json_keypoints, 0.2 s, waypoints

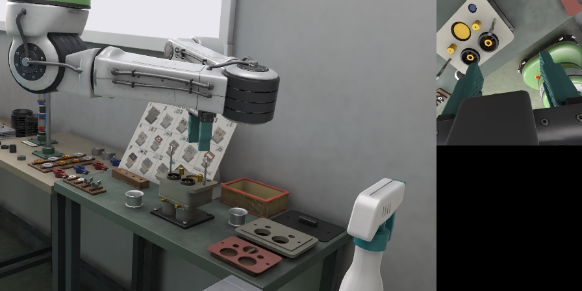R 713 -36 1036, 0 0 -100, -47 -89 0, 72. Base. Camera -104 -782 1306, 75 62 -24, 65 -75 8
{"arm": {"points": [713.0, -35.6, 1155.7, 734.7, 5.3, 1035.8, 691.8, -76.4, 1035.6]}, "base": [0.0, 0.0, 0.000]}

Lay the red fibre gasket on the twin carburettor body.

{"arm": {"points": [706.0, -60.8, 1144.9, 711.7, -15.0, 1024.9, 700.1, -106.6, 1024.9]}}
